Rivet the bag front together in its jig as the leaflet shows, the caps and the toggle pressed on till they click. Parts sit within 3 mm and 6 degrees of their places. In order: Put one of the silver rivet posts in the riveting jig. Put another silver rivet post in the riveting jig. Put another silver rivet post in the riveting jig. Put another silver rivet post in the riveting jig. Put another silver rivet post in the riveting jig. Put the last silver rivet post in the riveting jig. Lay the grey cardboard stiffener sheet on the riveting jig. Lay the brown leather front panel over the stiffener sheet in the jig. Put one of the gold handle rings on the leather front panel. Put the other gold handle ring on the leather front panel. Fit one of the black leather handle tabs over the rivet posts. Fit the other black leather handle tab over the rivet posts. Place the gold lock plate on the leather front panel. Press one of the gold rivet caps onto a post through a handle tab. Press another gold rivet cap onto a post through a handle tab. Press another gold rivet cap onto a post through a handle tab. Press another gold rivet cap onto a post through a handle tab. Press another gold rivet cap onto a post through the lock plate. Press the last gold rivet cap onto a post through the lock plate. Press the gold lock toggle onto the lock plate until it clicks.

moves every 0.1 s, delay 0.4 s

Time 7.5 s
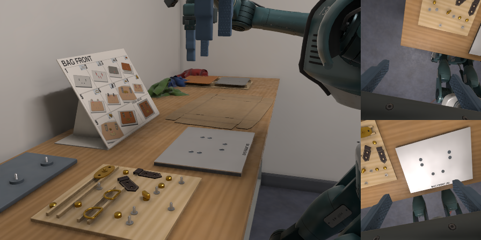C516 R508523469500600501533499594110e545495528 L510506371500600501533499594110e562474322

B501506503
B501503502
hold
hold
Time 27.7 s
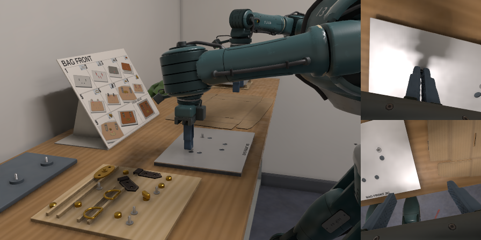C516 R545554523500600500530500595092e604506569 L504586474500600500531500595005e500521399

L500503500
hold
hold
L500501500500500500514
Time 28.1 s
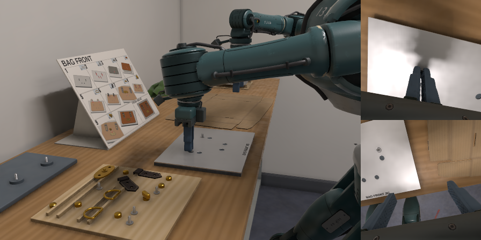C516 R545554523500600500530500595092e604506569 L504588474500600500531500595005e501522399

L500501500500500500507
hold
hold
L500499500
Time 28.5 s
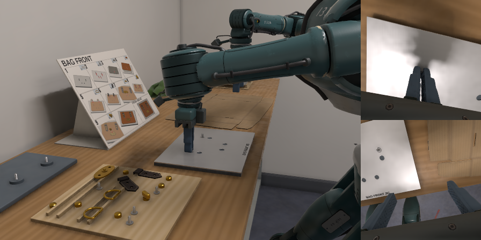C516 R545554523500600500530500595092e604506569 L504588474500600500531500595005e501522399

L500493500
L500485499
L497476493500501500500
L494472484500503500504
L488480468500505500500e494486469
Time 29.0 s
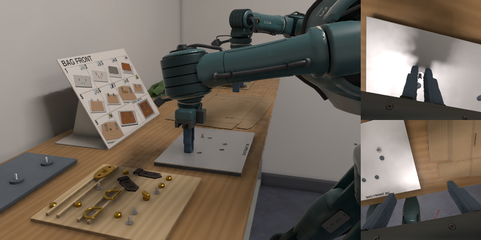C516 R545554523500600500530500595092e604506569 L504588474500600500531500595012e501522399

L483492454500506500500e495490454
L481499447500507500500e498493448
L481500445499507500500
L481500445499507500500
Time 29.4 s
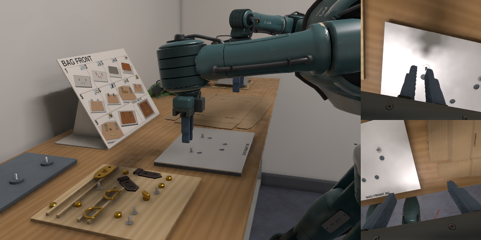C516 R545554523500600500530500595092e604506569 L503578469500600500534500594016e499518395

L481500447500507499500
L481500448500507499500
L483501451499506500500
L486504458499505500500e513496467
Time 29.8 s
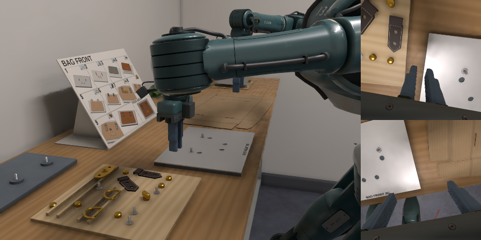C516 R545554523500600500530500595092e604506569 L494577446499600500543500590016e498515374

L488507466499504500500
L492511479
L497514491500501500500
L499510497
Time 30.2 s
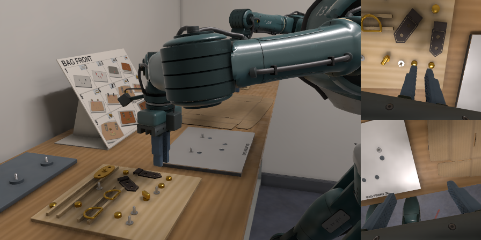C516 R545554523500600500530500595092e604506569 L487578425500600500551500586016e503514354

hold
hold
hold
L500506500
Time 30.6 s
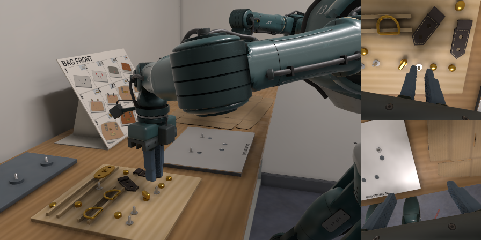C516 R545554523500600500530500595092e604505569 L484582418500600500554500584016e507515347

L500512499
L500514499
L500511500
L500508500
L500506500
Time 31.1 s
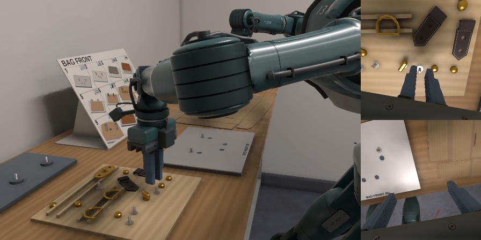C516 R545554523500600500530500595092e604505569 L484584417500600500554500584016e507515347

hold
hold
L500500500500500500484
hold
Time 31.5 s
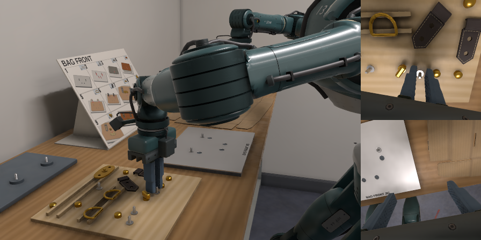C516 R545554523500600500530500595092e604505569 L484589417500600500554500584016e507517347

hold
hold
hold
hold
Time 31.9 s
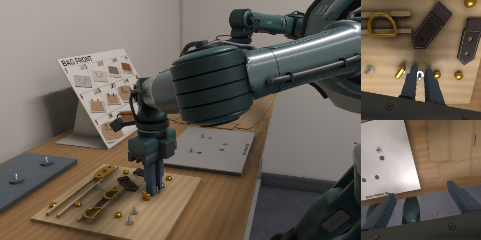C516 R545554523500600500530500595092e604505569 L484589417500600500554500584009e507518347

L500492500
L501483501
L503474507
L506472515500498500500
L512480531500497500500e488492524
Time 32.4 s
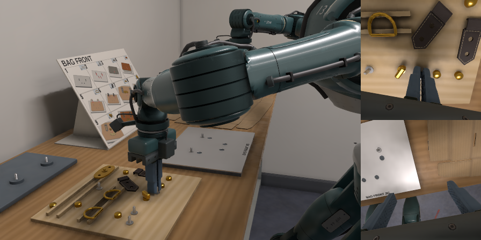C516 R545554523500600500530500595092e604505569 L484589417500600500554500584004e507518347

L519491545500496500500e484496537
L522498553500496500500e484502545
L522500554500496500500e487505548
L522500553500496500500e490504550
